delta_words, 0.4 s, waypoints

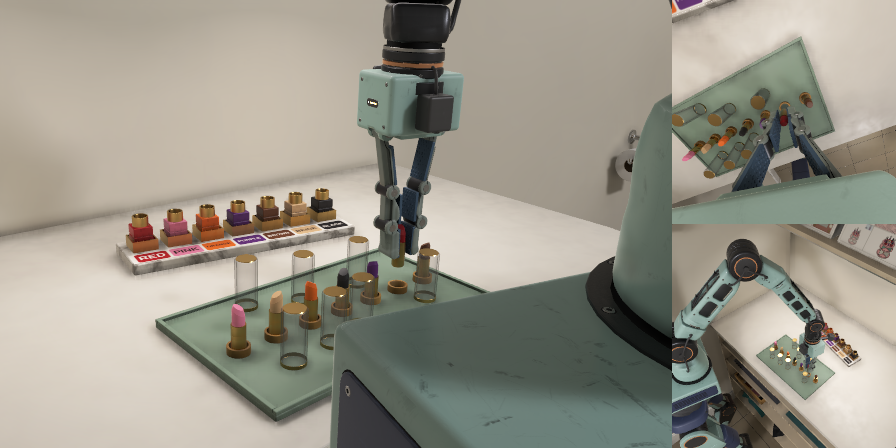R 82 256 683, 0 100 0, 85 0 53, 14. Camera 328, 1 34 94, 100 -4 0

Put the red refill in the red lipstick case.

R left 65 up 52 away 18 tipaway 0 close 2
